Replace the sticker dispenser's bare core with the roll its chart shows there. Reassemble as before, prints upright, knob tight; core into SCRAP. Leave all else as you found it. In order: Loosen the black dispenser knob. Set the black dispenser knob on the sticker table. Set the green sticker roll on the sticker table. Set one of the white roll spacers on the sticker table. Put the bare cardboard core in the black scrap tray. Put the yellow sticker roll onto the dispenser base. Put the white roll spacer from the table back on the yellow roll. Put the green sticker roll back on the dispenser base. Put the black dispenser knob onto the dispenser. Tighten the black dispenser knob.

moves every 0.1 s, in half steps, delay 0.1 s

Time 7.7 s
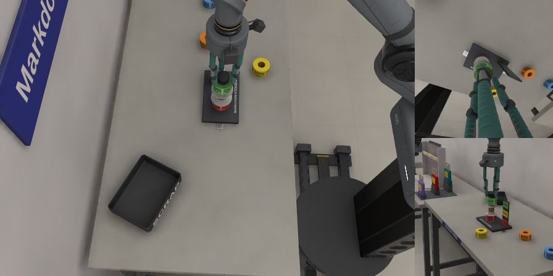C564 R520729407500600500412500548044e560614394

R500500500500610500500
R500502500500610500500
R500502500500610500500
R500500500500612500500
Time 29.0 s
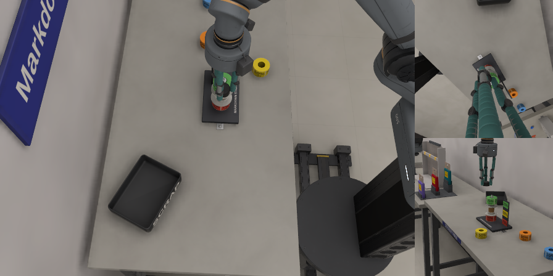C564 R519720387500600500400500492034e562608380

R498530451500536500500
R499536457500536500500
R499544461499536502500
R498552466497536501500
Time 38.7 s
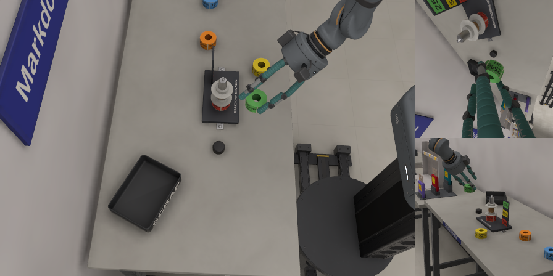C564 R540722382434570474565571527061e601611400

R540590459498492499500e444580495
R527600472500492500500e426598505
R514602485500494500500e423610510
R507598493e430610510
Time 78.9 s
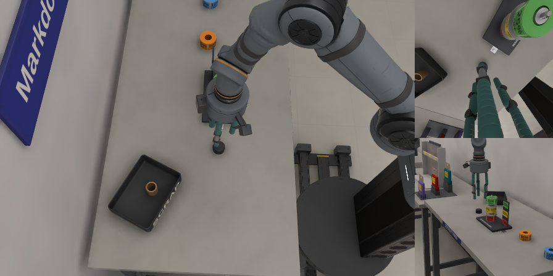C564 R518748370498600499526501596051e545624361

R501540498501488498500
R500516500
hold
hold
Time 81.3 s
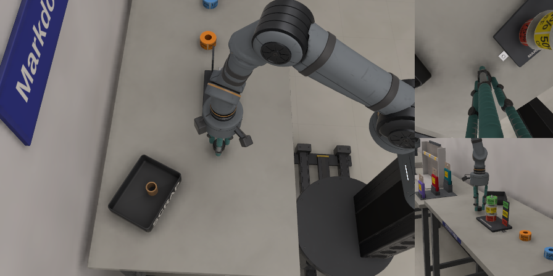C564 R518758370500600500504500600034e541629362

R499436502501462498500
R501438503500462500500
R501440503498464499500
R500444504498464499500
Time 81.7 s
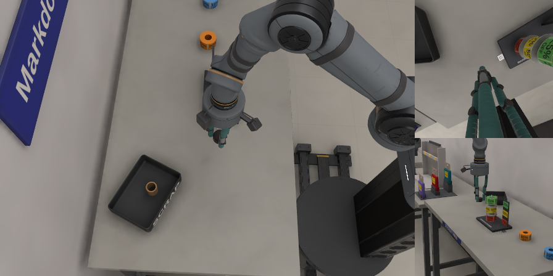C564 R518744370499600500475499597034e547618360

R500448504501462498500
R501454506501462498500
R501456506500464500500
R499460509500464500500
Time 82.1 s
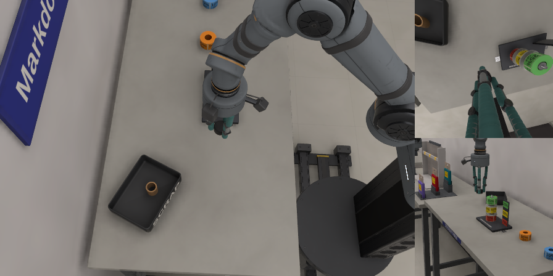C564 R518733371500600501449499586034e552611360

R499464509498464499500
R500470512498464499500
R500474512500464500500
R499478513500462500500
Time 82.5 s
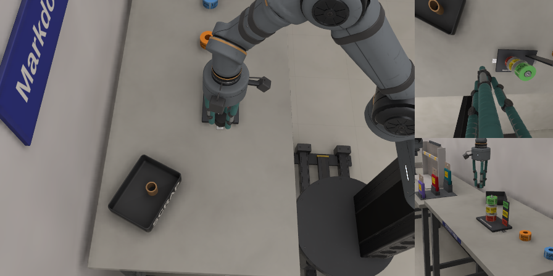C564 R518726373500600500428500569034e556607362

R500482514500462500500
R501488517500464500500
R503492518500464500500
R502498520500464500500
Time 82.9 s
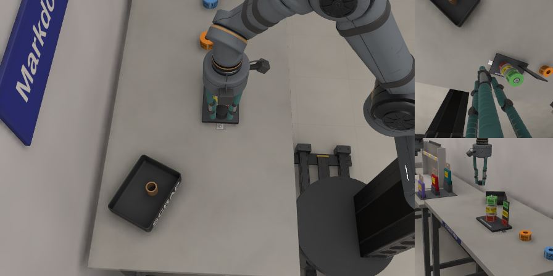C564 R519722376500600500411500546034e557606364

R502500523500464500500
R501500524500462500500
R500500526500462500500
R501502524500464500500
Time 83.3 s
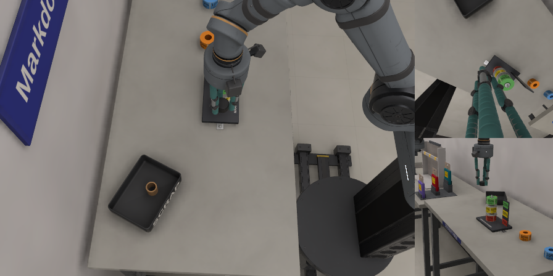C564 R519722381500600500402500519034e557606369

R503502525502464501500
R502500527502462501500
R502500527500464500500
R501502524500464500500
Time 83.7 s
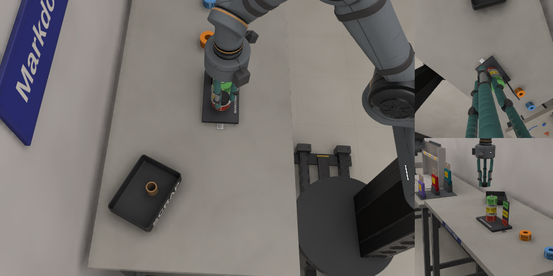C564 R519722387500600500400500491034e558606373

R501502524500464500500
R501500524500462500500
R502500527500462500500
R502500527500464500500
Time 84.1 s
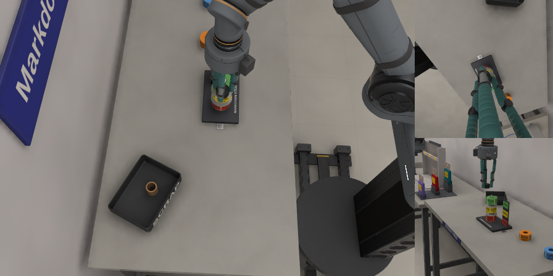C564 R519723392500600500406500467034e558607377

R501500524500464500500
R502502523500468500500
R502502520500474500500
R500500512500484500500
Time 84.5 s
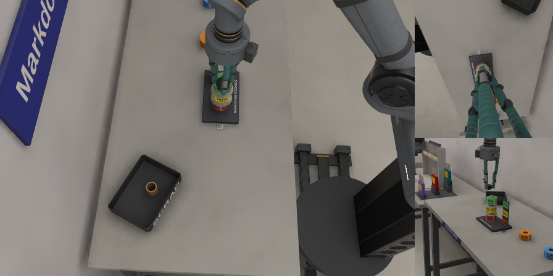C564 R520723398500600500419500441034e558608382

hold
hold
hold
hold
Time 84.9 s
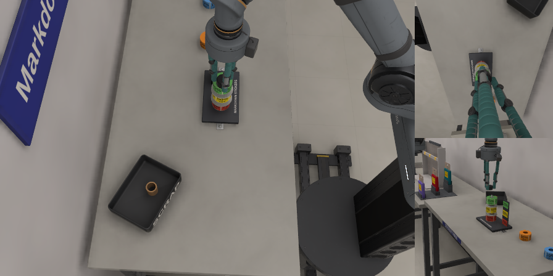C564 R520723399500600500422500438034e558608382

R501500510
R503500521
R504504531
R504510535
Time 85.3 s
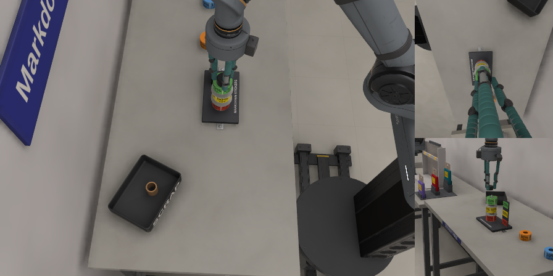C564 R520723401500600500422500438034e559608383

R502518527
R502522515502500501500
R500518507
R501512503
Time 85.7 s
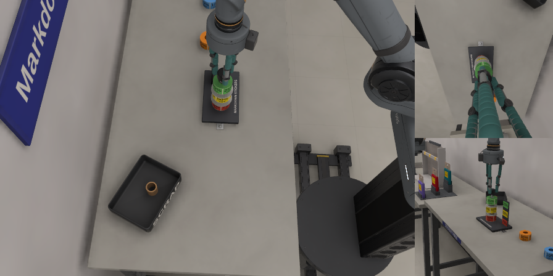C564 R521727407500600500422500438034e557611388

R500508500
R500506500
hold
R500502500
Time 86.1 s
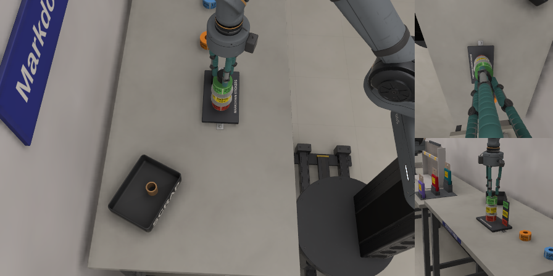C564 R520728407500600500422500438034e557612388

hold
hold
R500504500500504500500
R501510498500514500500
R500508500500550500500
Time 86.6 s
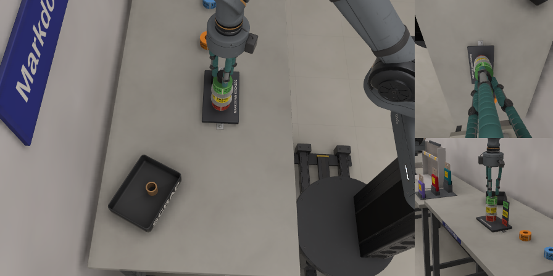C564 R520729407500600500420500440034e556613388

R501502498500588500500
R501502498500606500500e497504486
R501502498500610500500
R501502498500612500500
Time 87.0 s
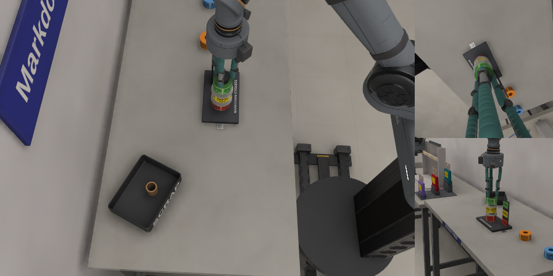C564 R520730407500600500400500500034e556614386

R503502499500612500500
R503502499500612500500
R503502499500612500500
R503502499500610500500
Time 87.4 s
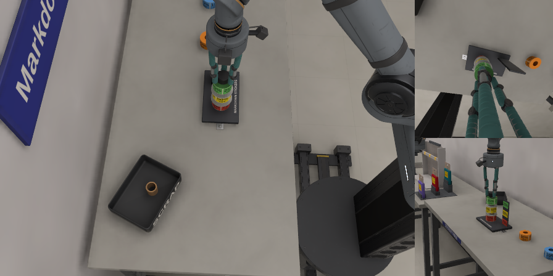C564 R520730407500600500433500574034e555614385

R503502499500610500500
R503502499500612500500
R503502499500612500500
R503502499500610500500
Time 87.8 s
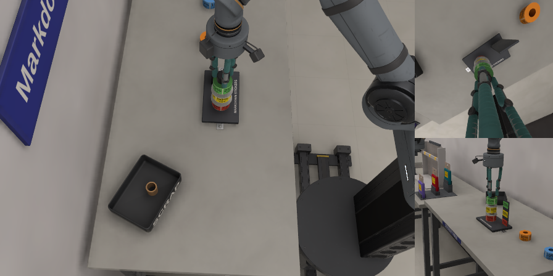C564 R520730407500600500510500600034e555615383

R503502499500610500500
R503504499500612500500
R503504499500612500500
R503504499500610500500e504510486
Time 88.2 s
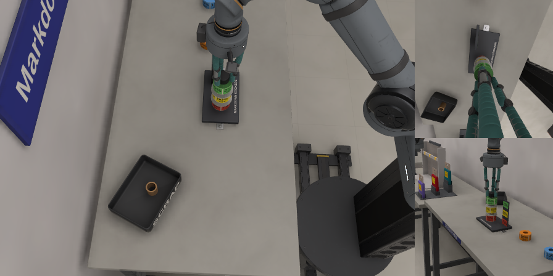C564 R520730407500600500580500560034e555617381

R503504499500610500500
R503504499500610500500
R503504499500612500500
R503504499500612500500
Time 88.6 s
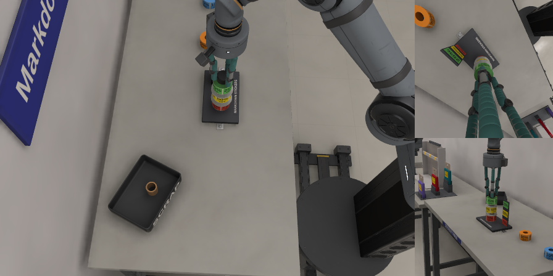C564 R520730407500600500600500492034e556618380

R503504499500610500500
R503504499500610500500
R503504499500612500500
R503504499500612500500
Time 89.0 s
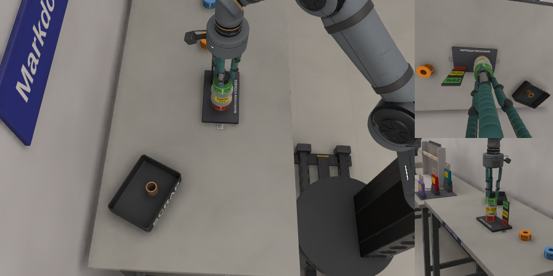C564 R520730407500600500552500415034e557620378

R503504499500610500500
R503504499500610500500
R503504499500602500510
R503504499500566500500
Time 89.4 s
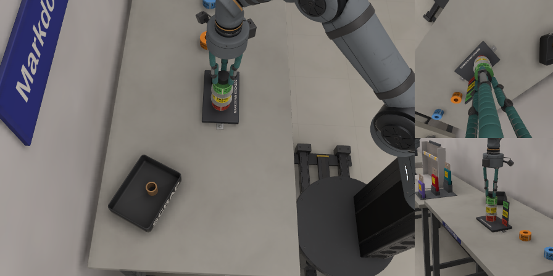C564 R520730407500600500474500404034e557622376

R503504499500524500500
hold
hold
hold
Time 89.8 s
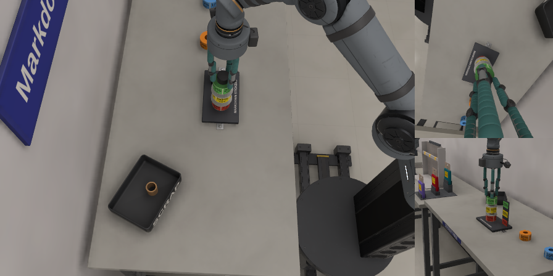C564 R521730407500600500455500411044e557622376

R500498500500454500500
R500498500500408500500
R499500502500390500500
R500500500500390500500
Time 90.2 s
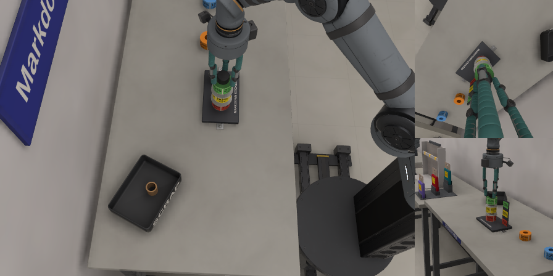C564 R521730407500600500497500400044e557621377

R498500499500390500500
R498500499500390500500
R500500500500390500500
R500500500500390500500
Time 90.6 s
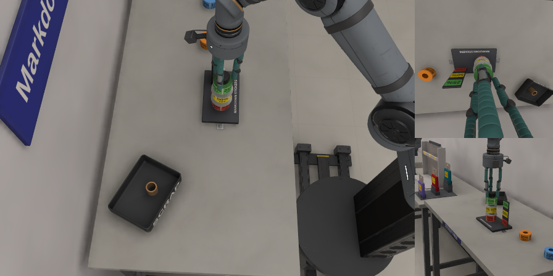C564 R520730407500600500579500438044e556619378

R500500500500390500500
R500498500500390500500
R500498500500390500500
R500500500500390500500
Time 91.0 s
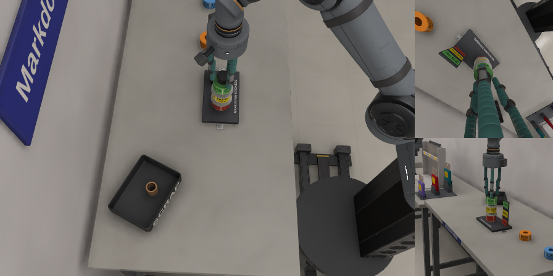C564 R520730407500600500599500517044e556617380

R500500500500390500500
R499500502500390500500e500500504
R500500500498390499500
R500500500500390500500
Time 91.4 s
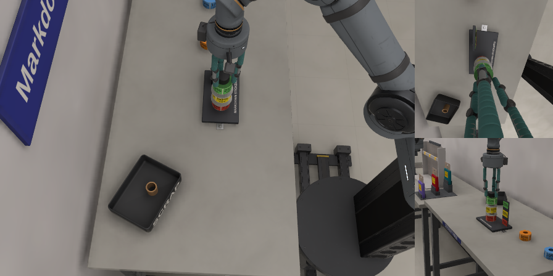C564 R520730407500600500554500584044e556617381

R499498502500390500500
R500500500501390498500
R500500500500390500500
R500500500500392500500
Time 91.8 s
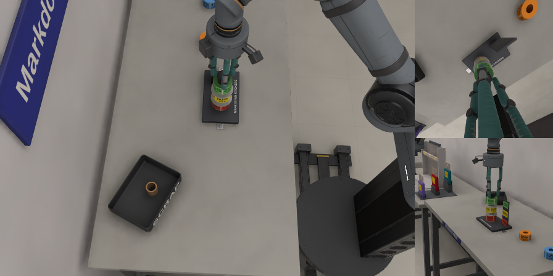C564 R520730407500600501485500599044e555615383

R500500500500390500500
R500500500500390500500
R500500500500390500500
R500498500500390500500
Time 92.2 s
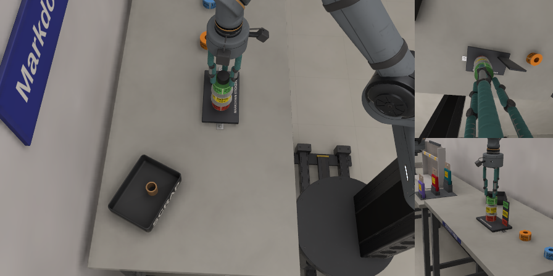C564 R520730407500600500417499556044e556614385

R500498500500390500500
R500500500500390500500
R498500499500392500500
R498500499500398500484
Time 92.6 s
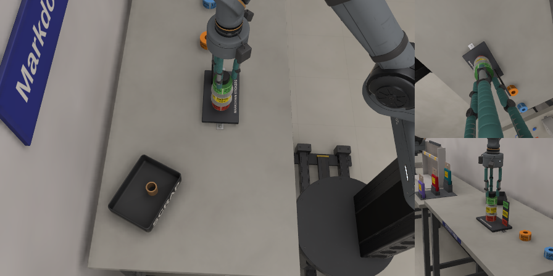C564 R520730407500600500406500467044e556613388

R500500500500438500500
R500500500500488500500
R500500500500546500500
R498500499500590500500
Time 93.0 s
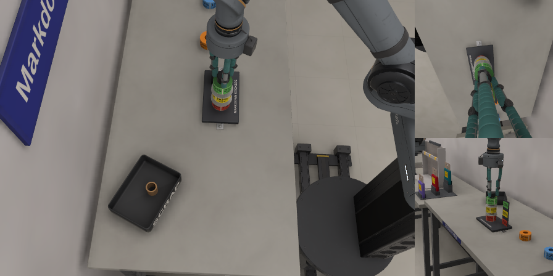C564 R520730407500600500411500455034e556613388

R498500499500608500500
R498500499500610500492
R500500500500610500500
R500500500500608500504
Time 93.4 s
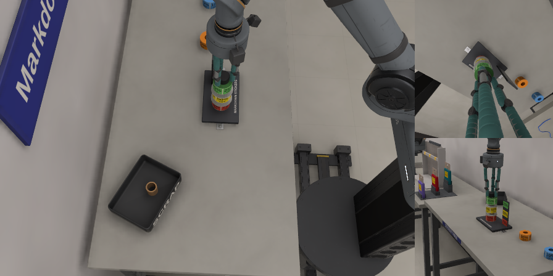C564 R520730407500600500403500525034e556613387

R500500500500610500500
R500500500500610500500
R500500500500610500500e498508485
R500500500499610502500
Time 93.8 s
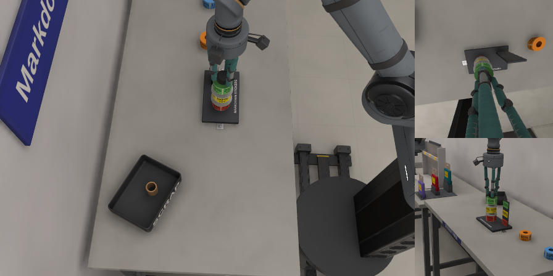C564 R520730407500600500462500592034e555615384

R498500499500610500500
R500500500500610500500
R500500500499608502500
R500500500499608502500
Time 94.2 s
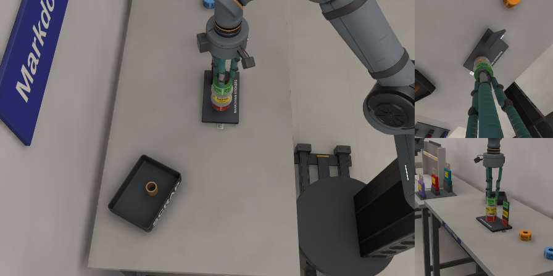C564 R520730407501600500532499595034e555616382

R500500500499610502500
R500500500499610502500
R500500500499610502500
R500500500499610502500
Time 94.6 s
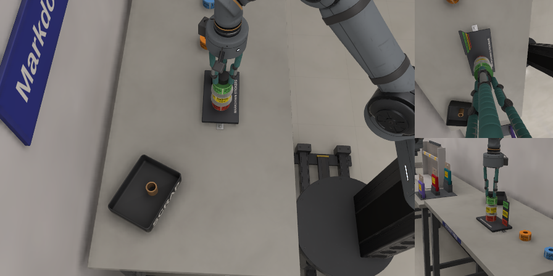C564 R520730407501600500591499541034e555617381

R500500500502610501500
R500500500502610501500
R500500500501610503500
R500500500502608501500
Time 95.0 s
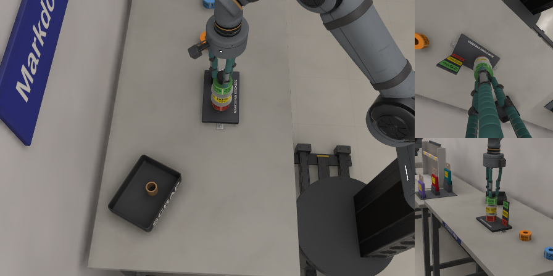C564 R520730407500600500592499460034e556619379

R500500500502608501500
R500500500502610501500
R500500500502610501500
R500500500502610501500
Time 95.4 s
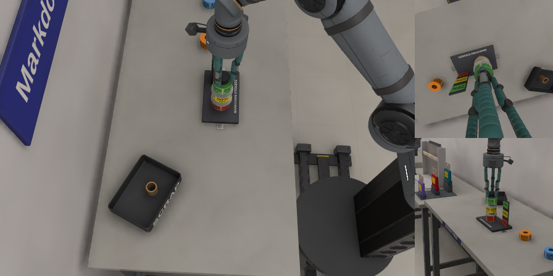C564 R520730407500600499533499406034e556620378

R500500500500608500500
R500500500500602500510
R500500500501564498500
hold
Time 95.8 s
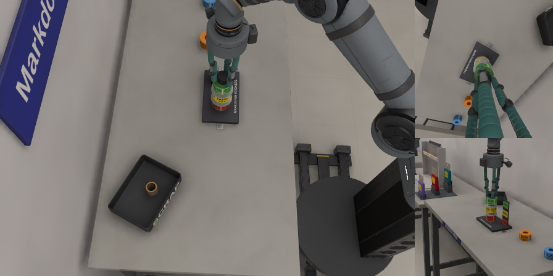C564 R520730407500600499459499409039e557622376

R498500499502502501500
hold
R501500498500500500500
hold
